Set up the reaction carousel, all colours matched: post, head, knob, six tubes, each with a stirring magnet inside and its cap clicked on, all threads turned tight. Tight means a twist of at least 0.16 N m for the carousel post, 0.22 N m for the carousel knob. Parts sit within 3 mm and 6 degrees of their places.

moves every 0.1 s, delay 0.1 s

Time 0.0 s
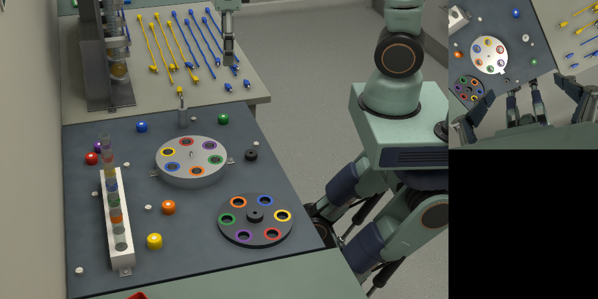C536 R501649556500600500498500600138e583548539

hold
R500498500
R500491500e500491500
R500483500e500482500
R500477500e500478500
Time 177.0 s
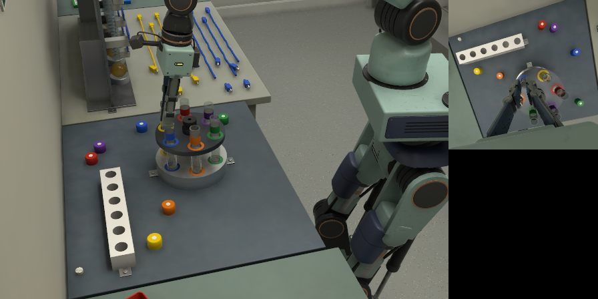C536 R467665508483598496475500597013e550544515

hold
hold
hold
hold
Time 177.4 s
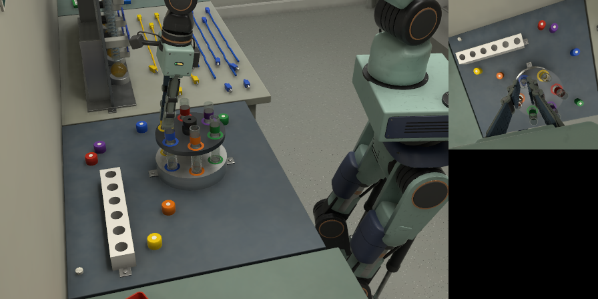C536 R467665509483598496476500597019e550544515

hold
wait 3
R498495496500500501510
R495491490500499502500
R488493477499498503500e500504489
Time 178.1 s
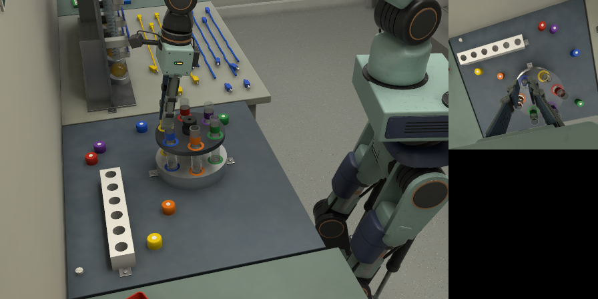C536 R466664507482598496475499597026e551544515

R481499465499498504500
R476505456499498504500
R474508454498498505500
R474511454498497506500
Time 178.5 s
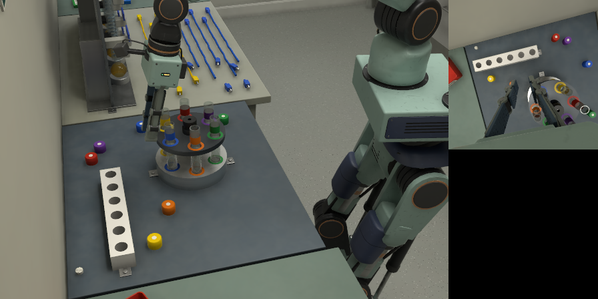C536 R458664492477597494472499596029e548547508

R475512454498497506500
R475513453498497506500
R475514454498497506500
R474516454497497506500
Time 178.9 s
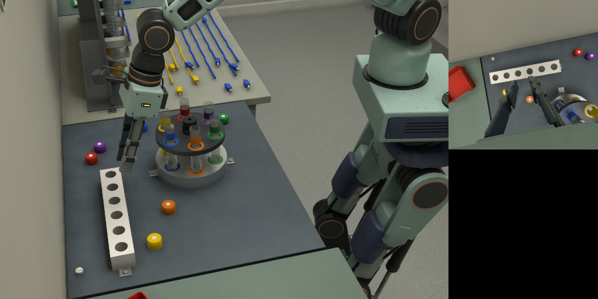C536 R446669472470595491468499595029e542557499

R475518455497497506500
R476520457497498506500
R476523458498498506500
R477527459498497506500
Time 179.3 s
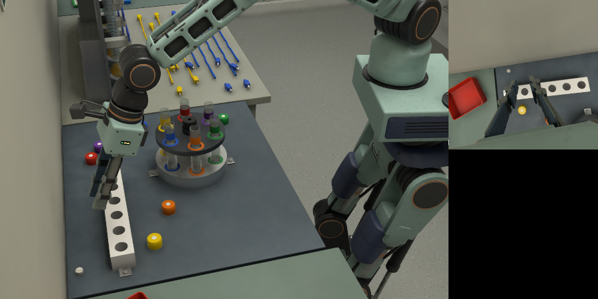C536 R436678452463592486464500593029e536571491

R479531463497497506500
R482535471497497506500
R486537478497498505500
R492528488498499504500
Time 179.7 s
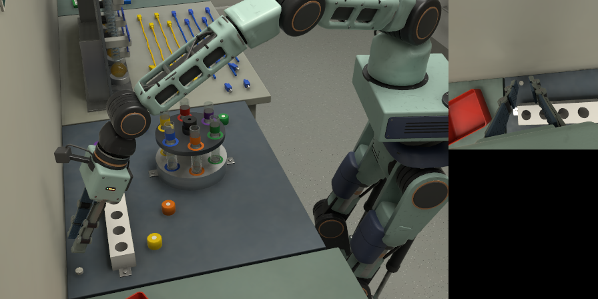C536 R427692438457589482460499592029e530590484

R497518495498499503500
R499508499
R499504501
hold
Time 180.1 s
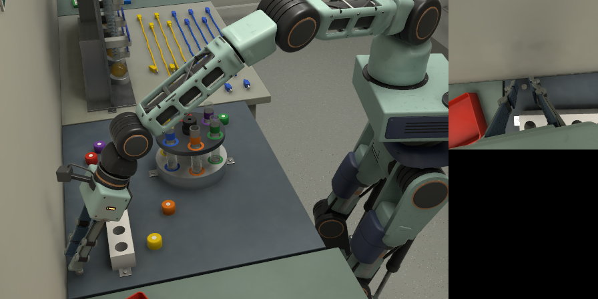C536 R426699435455587480459500591029e529597483

hold
hold
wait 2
R503506499
R505512498
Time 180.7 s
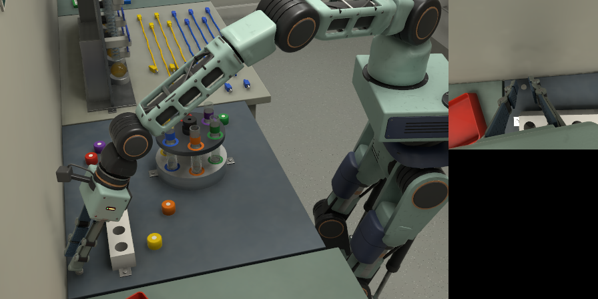C536 R426699435454587480459500591029e528597483

R504515499
R502514500
R500508500
hold
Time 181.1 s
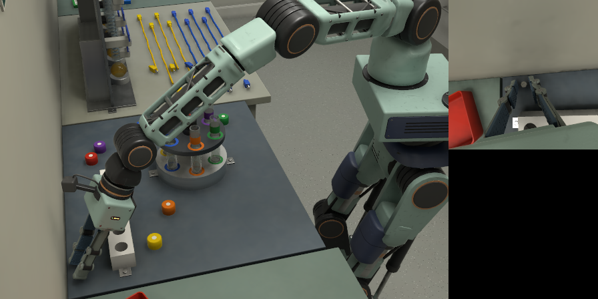C536 R427705435455587480459500591029e528600482

R500500500
R500500500500500500471
hold
R500500500
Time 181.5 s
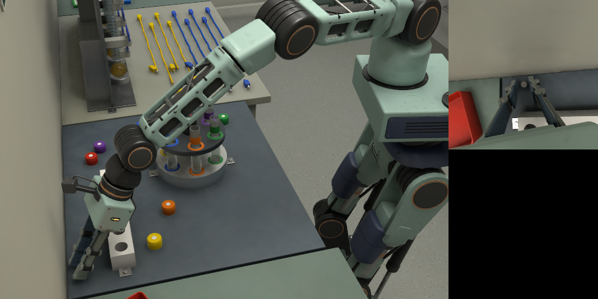C536 R427705435454587480459500591023e528600482

hold
hold
hold
hold
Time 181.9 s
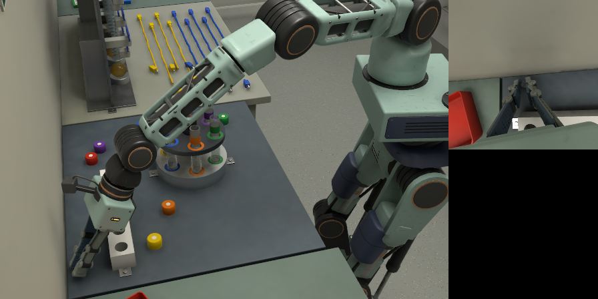C536 R427705435454587480459500591013e528600482

hold
R501493500
R501484501
R504470505
R509460510
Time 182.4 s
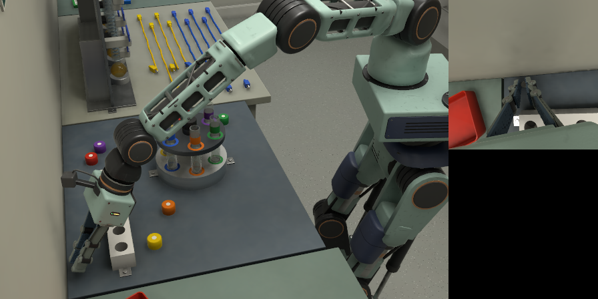C536 R428701435454587480459500591013e529597482

R516455518
R522458525
R525463531e520448516
R528469535
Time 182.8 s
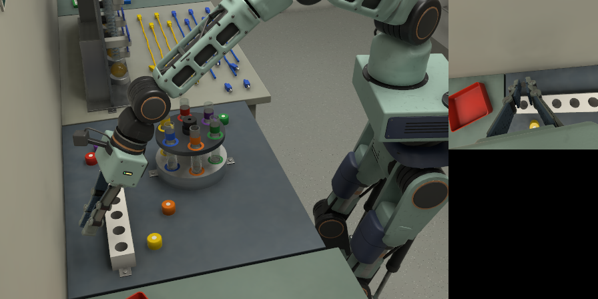C536 R435682444454586479459500591013e535576487

R531475538
R533479541
R533482542
R533485542501500499500
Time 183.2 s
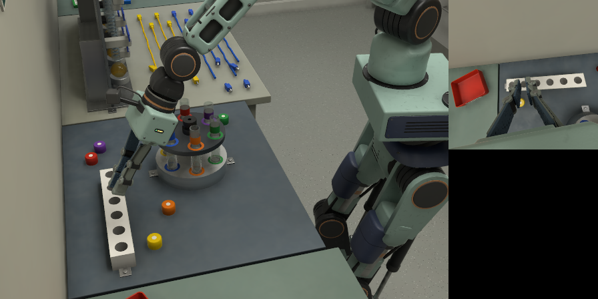C536 R449671460454586479459500591013e544556498

R534487542
R534489542
R535490543
R534491543
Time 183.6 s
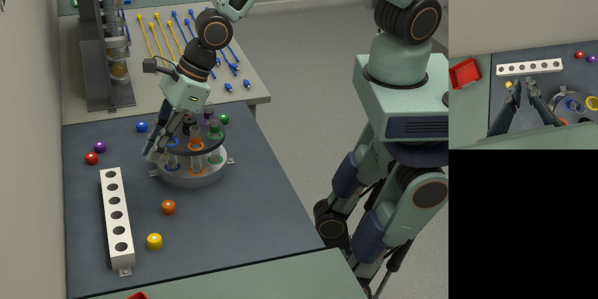C536 R464665478454586480459500591013e553543512

R534491543
R534492543
R532494540
R529495536501499500500
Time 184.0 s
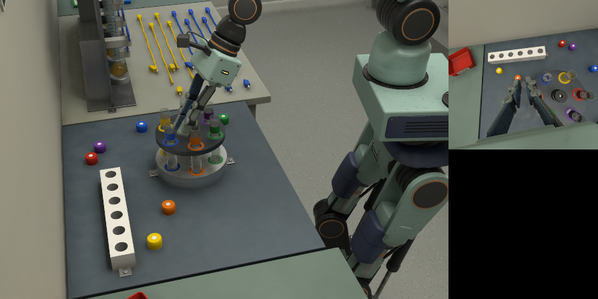C536 R479661497454586480460500591013e564534527

R525497532
R522500528
R520502525
R517503522500500499500
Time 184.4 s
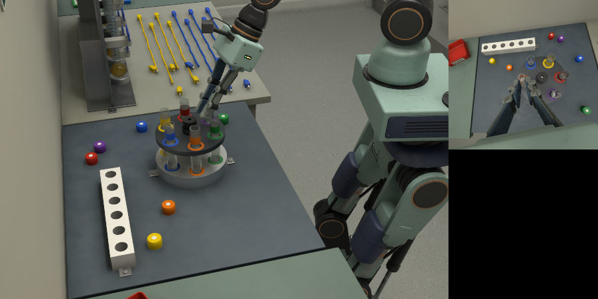C536 R490660510454586480459499591013e574530539

R512505516
R507506510
R503504505
R501502502
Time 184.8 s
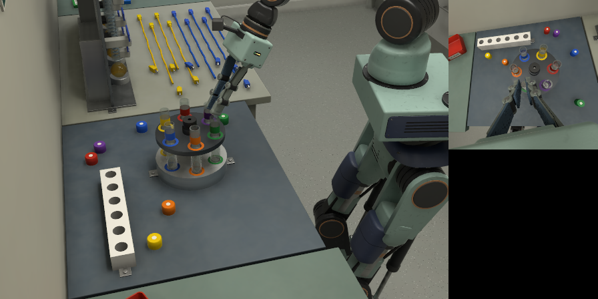C536 R495662516454587480459500591013e577530546

hold
R500500500
hold
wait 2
R499503499
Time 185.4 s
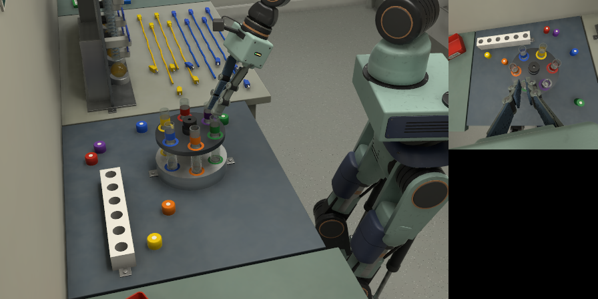C536 R495662516454587480459500591013e577530546

R499505499
R499506499
R500505500
R500503500
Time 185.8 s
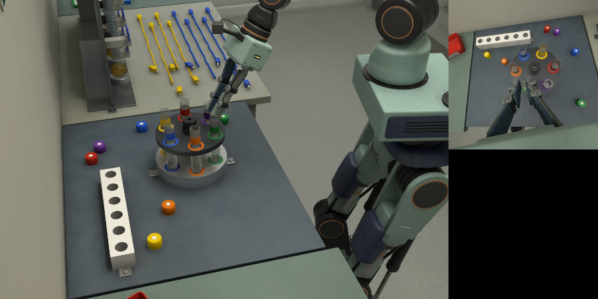C536 R494664515455587480459500591013e574531547

hold
hold
R500501500500500500510
R500501500500500500506
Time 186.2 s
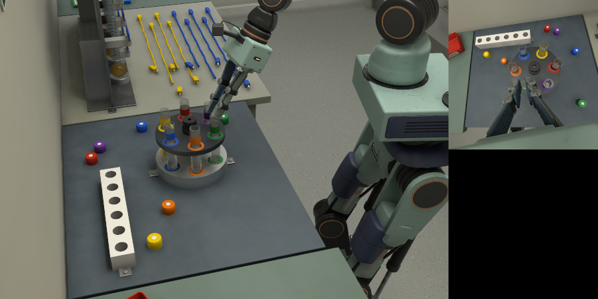C536 R494664515454587480459500591013e574531547

hold
hold
hold
hold
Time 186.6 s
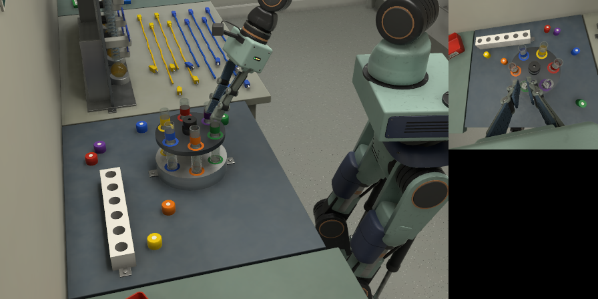C536 R494664515454587480459500591019e573531547

hold
hold
R499495498501501499528
R497490495501501497500
R493490490501501497500
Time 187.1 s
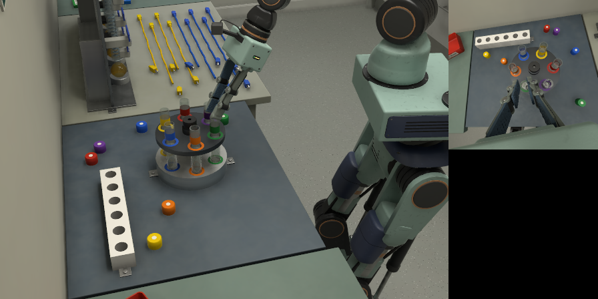C536 R494663515455587481460499591024e574531545

R490493488501501497500
R489495486501501497500
R490495486502501497500
R489497485502502496500
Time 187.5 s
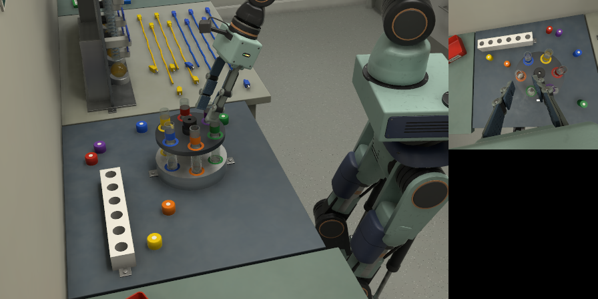C536 R490660510459590483461500592047e574530536

R481500475502503493500e480508482
R473503465503503491500e469514476
R469509460504504490500e461520470
R470516459504504490500
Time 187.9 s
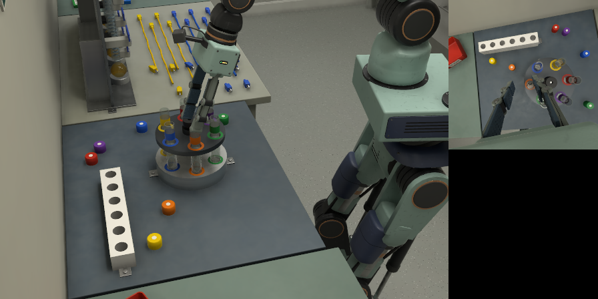C536 R480661498469594488465500593047e566533527

R473526465504504490500
R477535471503503491500
R483543478503503491500
R489547484502504491500
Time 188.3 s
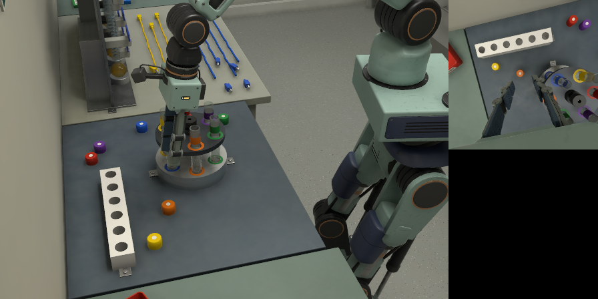C536 R469674484485599496470500595047e547547514

R493547490502504491500
R496544495502503492500
R498531498501502494500
R500518499500501497500
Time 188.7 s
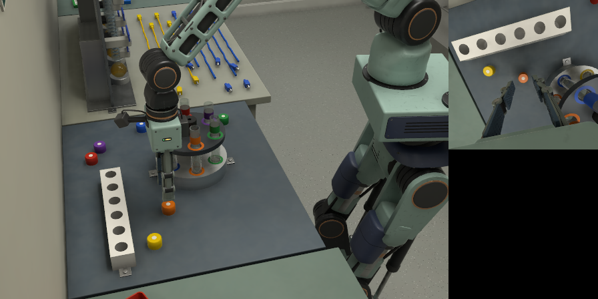C536 R467693480498600500475499597047e532565506

R500508500
R501504500500500500500
hold
hold
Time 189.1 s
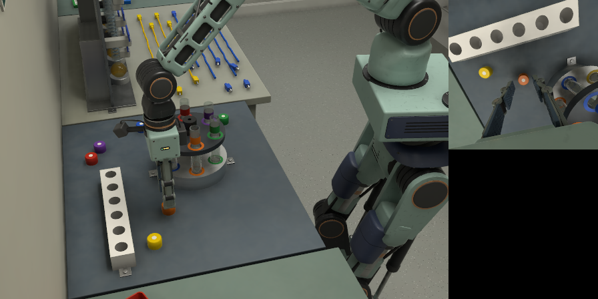C536 R467697480500600500475500597047e529569505

hold
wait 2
R500506500
R500513500
R500516500
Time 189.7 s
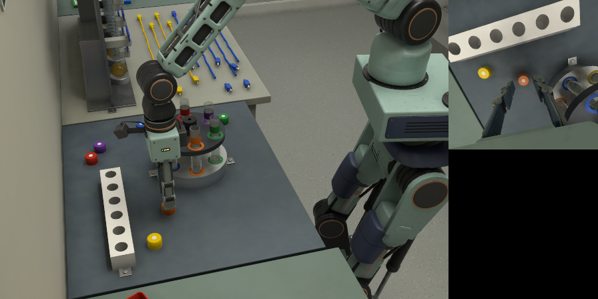C536 R467699480500600500475500597047e529570505

R500513500
R501508500
R500503500
hold
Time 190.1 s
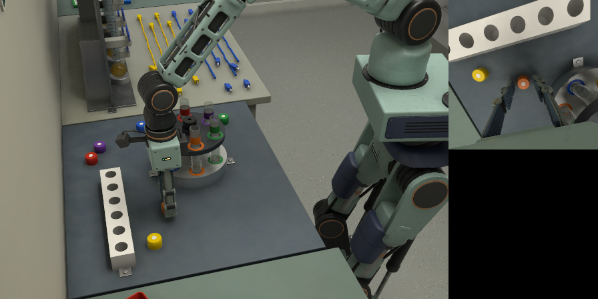C536 R467703480500600500475500597047e527573504

R500499500500500500460
R500499500500500500460
R500500500500500500460
R500500500500500500462
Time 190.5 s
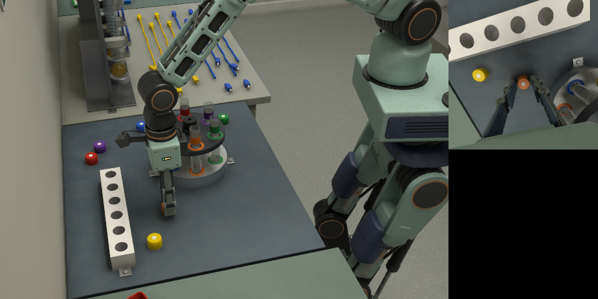C536 R467703480500600500475500597031e527573504

hold
hold
hold
hold
R500493500
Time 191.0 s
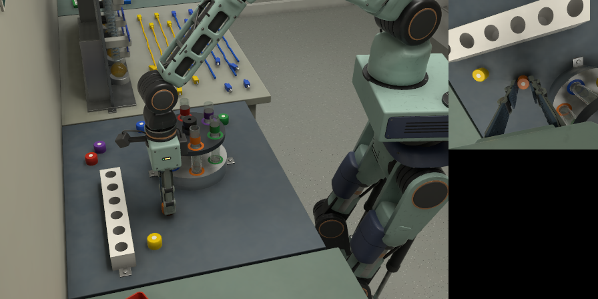C536 R467703480500600500475500597029e527573504

R500485501
R501471502
R502459503
R504450506
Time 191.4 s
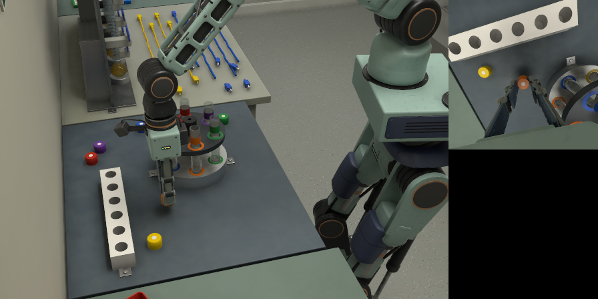C536 R467694480500600500475500597029e529568506

R506448510
R509450515
R513452520
R518459528
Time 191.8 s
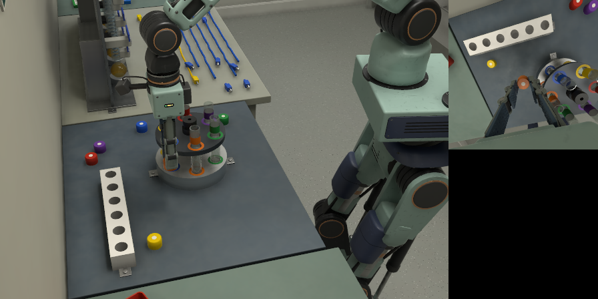C536 R470672485500600500475500597029e539555511

R521466534
R521476536
R520485533
R513497522
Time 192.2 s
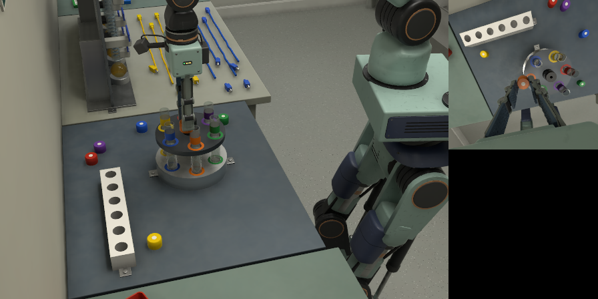C536 R479658500499600500475500597029e551542520

R506505510
R502507504
hold
R500501501
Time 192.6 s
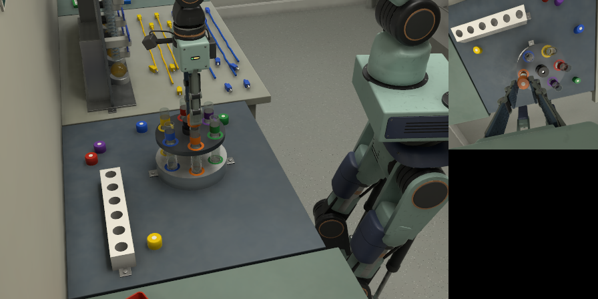C536 R482660504500600500475500597029e554540522

hold
hold
hold
hold
R499505499
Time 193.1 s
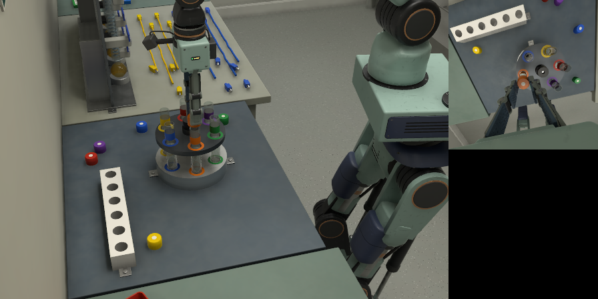C536 R482660504500600500475500597029e553540522

R499511499
R500516500
R502517501
R502517501
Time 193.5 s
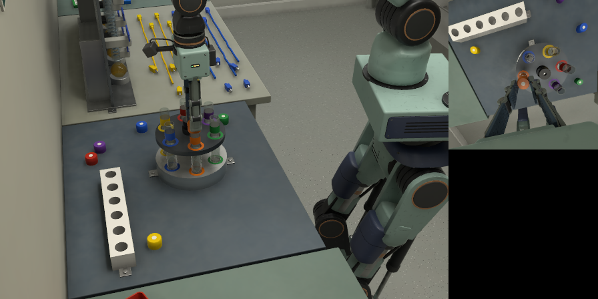C536 R482665504500600500475500597029e551542522

R503518500
R502519500
R502519501500500498500
R502518501
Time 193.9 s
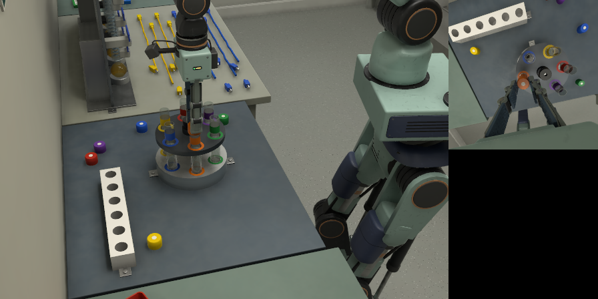C536 R482665504499600500475500597029e551542522

hold
R502517500
R502512500
R501506500
R500500500
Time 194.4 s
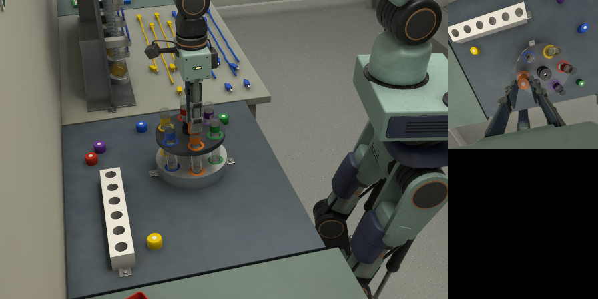C536 R482665504499600499475500597029e551542522

R499494500
R499493500
hold
hold
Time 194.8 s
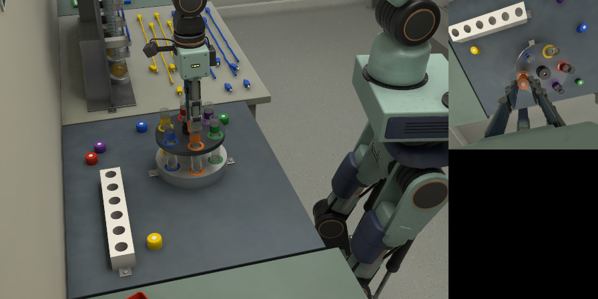C536 R482664504500600500475500597029e552542522

hold
hold
R500503499
R500505499
R500504500
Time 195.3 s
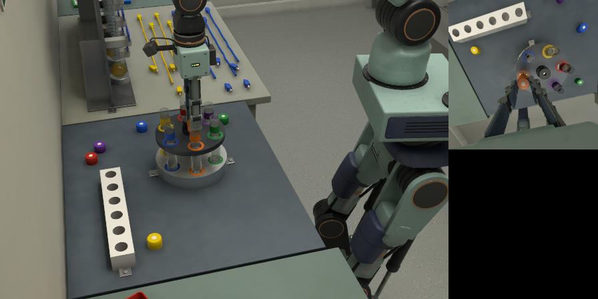C536 R482664504500600500475500597029e551542522

hold
hold
R500500500500500500512
hold
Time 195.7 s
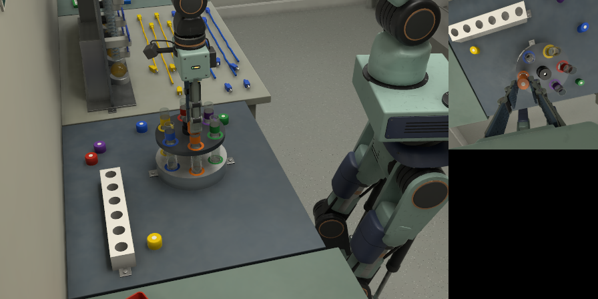C536 R482665504500600500475500597029e551542522

hold
hold
hold
hold
R500495499500500500505
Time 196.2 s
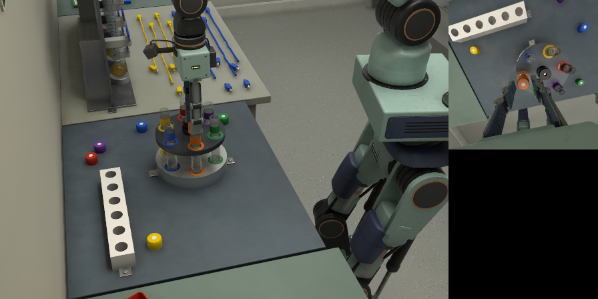C536 R482665504500600500475500597041e551542522

R499489498
R496483490
R492484480
R487495468
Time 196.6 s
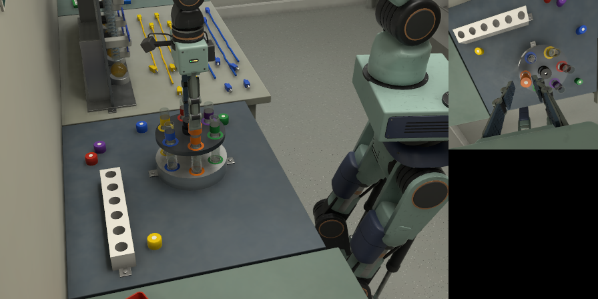C536 R481659501500600500475500597046e552541522

R483507459
R482517457
R483521458
R484524459
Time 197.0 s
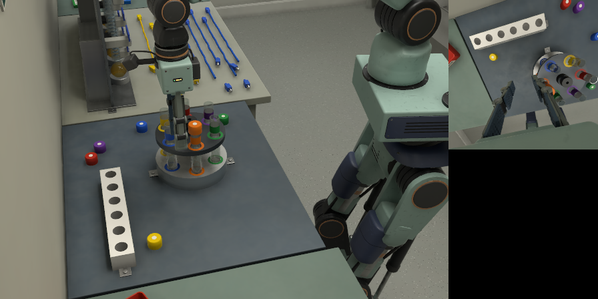C536 R474663484501600500475500597046e546547514

R484525461
R484528462
R485530464
R486533466
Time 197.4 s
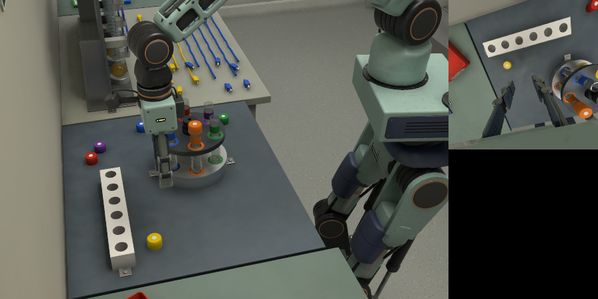C536 R467675467501600500475500597046e536560504

R487535470
R489538476
R492535484
R496526492
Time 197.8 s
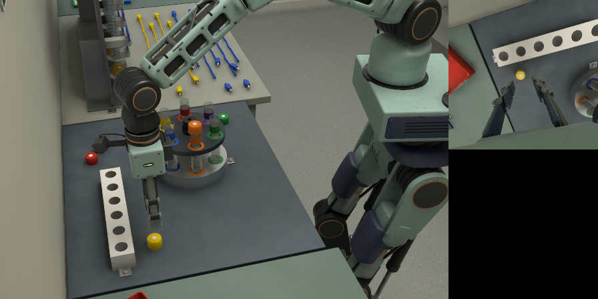C536 R462690455501600500475500597046e529577495

R498515498
R499507500
R500503500
hold
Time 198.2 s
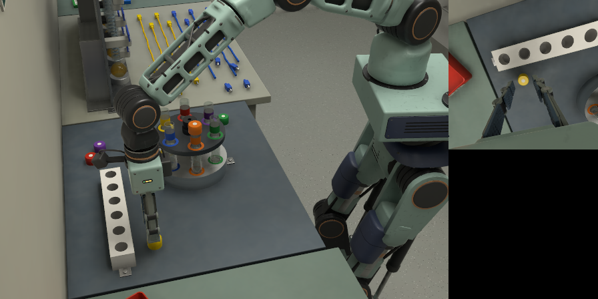C536 R461696454500600500475500597046e527583493

hold
R499500500
hold
hold
hold
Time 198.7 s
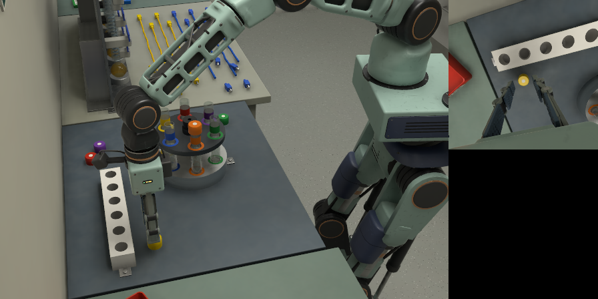C536 R461697454500600500475500597046e527583493

R501503500
R502507500
R502512500
R501513500
R501512500
